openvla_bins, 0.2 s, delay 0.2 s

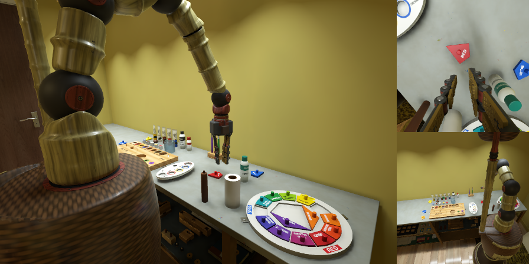R 105 124 884, 3 97 23, 95 -10 30, 24. Base. Camera 446, -3 -97 -25

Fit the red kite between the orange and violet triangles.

125 134 134 128 127 128 48 128 128 128
